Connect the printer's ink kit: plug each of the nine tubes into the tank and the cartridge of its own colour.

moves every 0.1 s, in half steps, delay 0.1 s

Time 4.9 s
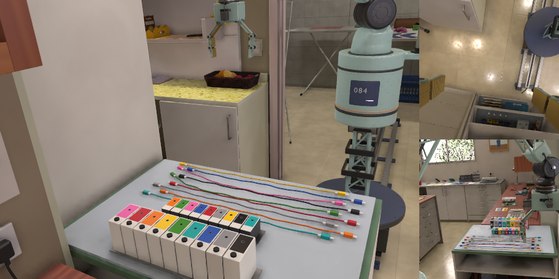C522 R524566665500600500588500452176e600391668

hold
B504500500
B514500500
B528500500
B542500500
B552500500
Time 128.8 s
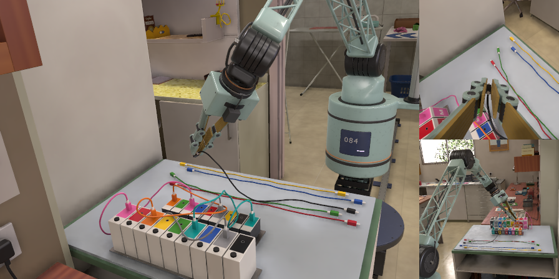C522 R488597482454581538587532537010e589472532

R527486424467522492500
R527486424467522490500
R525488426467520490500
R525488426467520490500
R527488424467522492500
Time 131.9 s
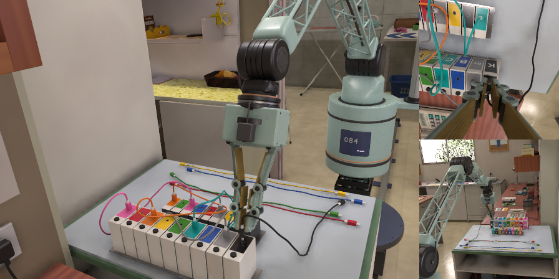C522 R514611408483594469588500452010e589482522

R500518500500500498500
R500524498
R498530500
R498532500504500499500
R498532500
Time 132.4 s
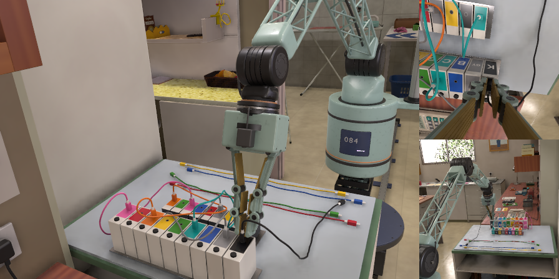C522 R514613407483593468588499452010e589483522

R498530500
R500516500502498499500
R500500502502500499500
R500496502
hold
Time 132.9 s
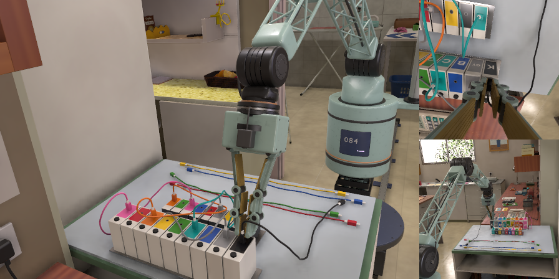C522 R514613407483593468588499452010e589483522

R500496502500500500500
hold
hold
R500496502502500500510
hold
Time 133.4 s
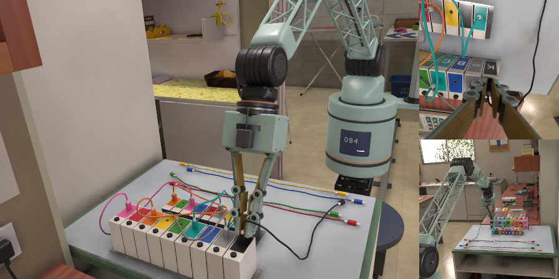C522 R514613407484594468588499452010e588483522

hold
hold
hold
hold
R500496500
R503482505
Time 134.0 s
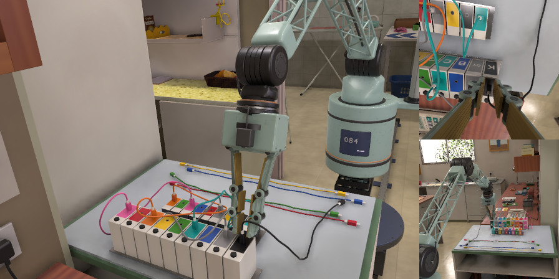C522 R514613408484594469588499452020e589483522

R507464512
R512442519
R518430527
R533422541505500495500
R549426553511502490500
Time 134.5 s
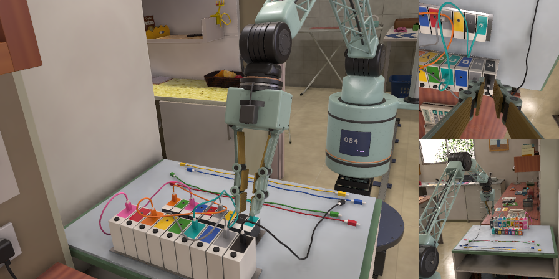C522 R517600413483593469588499452020e592475527

R556448555520506484500
R561474552529508476500
R562498548534508471500
R562508548534508471500
R563516547534508471500
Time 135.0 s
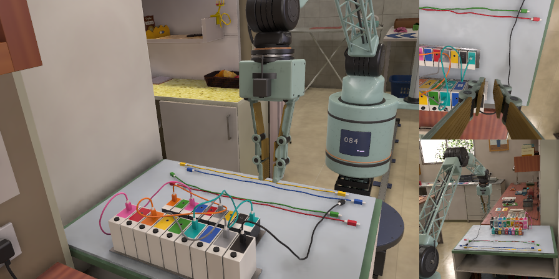C522 R532591427498599487584495446020e597468530

R563522547534508471500
R563524547534508469500
R563520547534508469500
R561522546534508471500
R563524545534508471500
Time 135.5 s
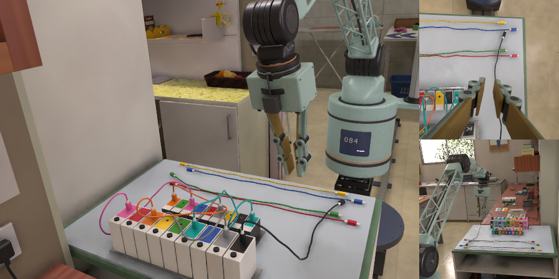C522 R548595439520597514578492438020e594478523

R563526545534508469500
R559530544534508469500
R559536544534508469500
R558540541534508469500
R554548540534508469500
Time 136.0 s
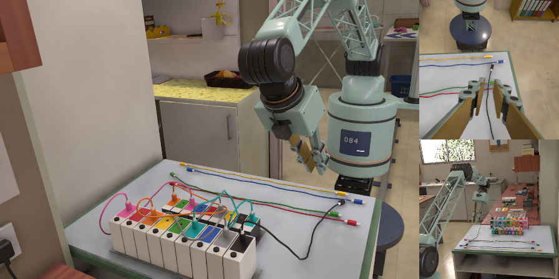C522 R564602450543583536572493431020e589492515

R549552537534508471500
R545556534532508471500
R544560531532508471500
R540564531527510476500
R536568528521508483500
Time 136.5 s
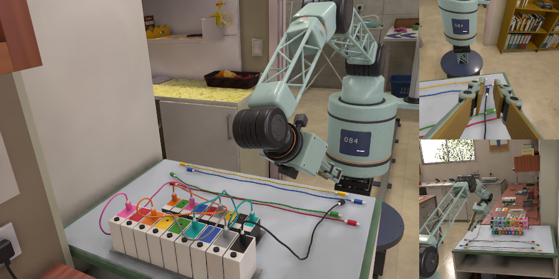C522 R575614459561561551566497425020e583514506

R533562527516506487500
R530558520511504490500
R524546518508502492500
R517534513506500493500
R509518506
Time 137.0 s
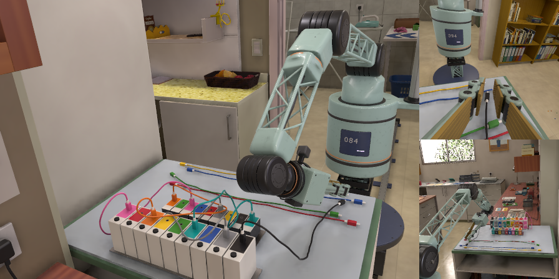C522 R584630465570546555562500422020e580528502

R503504503
hold
hold
R502512500500500500500
R504524501
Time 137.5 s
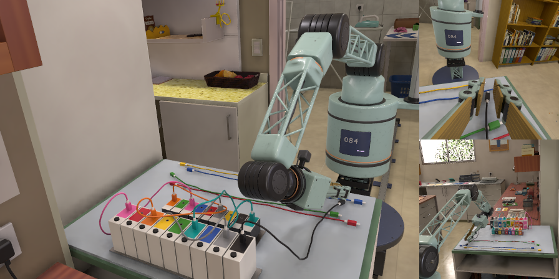C522 R585631466570545556563500422020e580530502

R502530500
R500526500
R500522498500500500500
R500518498
R500510500500500500500
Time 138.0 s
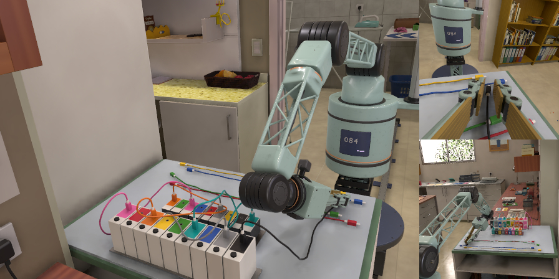C522 R585638466570544556563500422020e579535501

hold
hold
hold
R500500500500500500480
hold
hold
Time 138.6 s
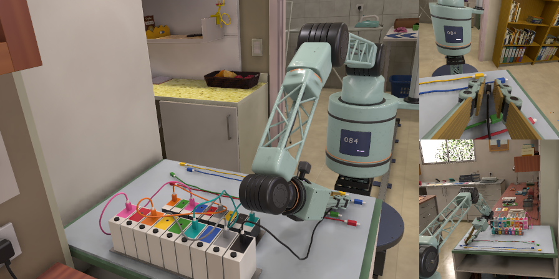C522 R585639466570544556563500422020e579536500

hold
hold
hold
R500490500
R500474500
R500450500498500501500
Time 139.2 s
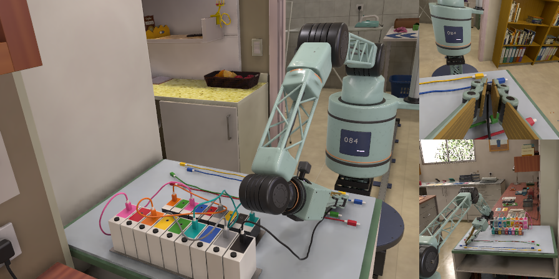C522 R585638466570544556563500422010e579535500

R500430500495498505500
R498420500489496510500
R495422497482494516500
R488424497476492523500
R479426495471492526500
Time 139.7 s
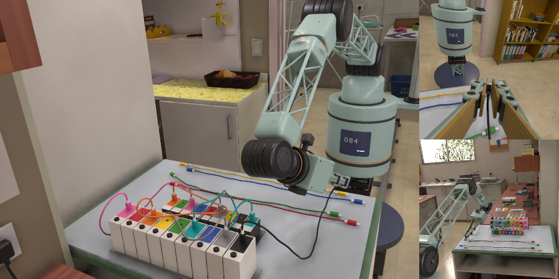C522 R585623466567550554564498423010e583516505

R467432494470490528500
R453442490471492526500
R441452487471492526500
R431462487471492526500
R427472486470492528500
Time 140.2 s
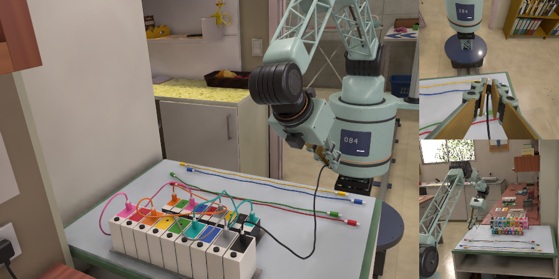C522 R575605464549577541570493429010e591487518

R425480486470490530500
R423480485468490529500
R423480485468492529500
R423480485468492529500
R423482485468492529500
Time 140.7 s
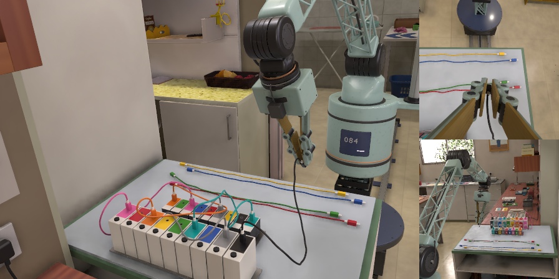C522 R555599460527594521577492437010e594470530

R423482485468492529500
R423482485468492527500
R425484486468492527500
R423492487468494529500
R425506487468494529500
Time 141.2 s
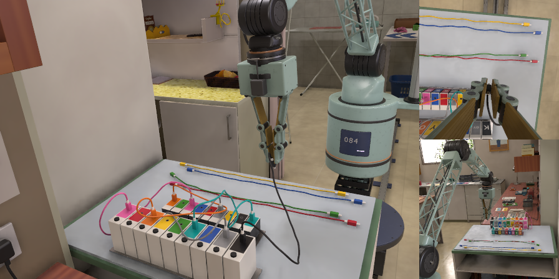C522 R535594456505600496584494446010e596457543

R431532487468492529500
R445560490473494524500
R467584494481496518500
R486592499489498512500
R498588501
